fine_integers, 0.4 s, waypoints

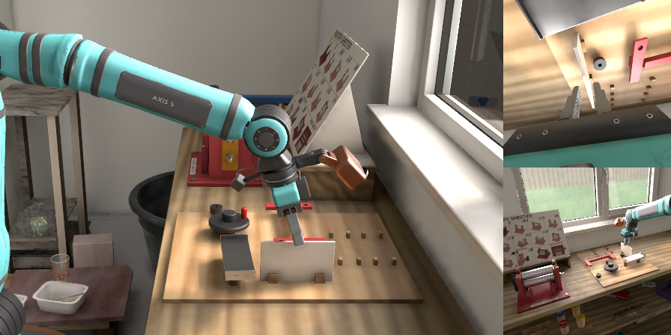R 693 196 894, 27 12 -96, -39 92 0, 24. Base. Camera 994 -901 1459, -32 88 -35, 94 35 2
69309,19622,89393,-5703,27923,873,2441,0,0,0

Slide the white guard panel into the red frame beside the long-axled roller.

69255,19627,87764,-5701,27926,871,2441,0,-8,0
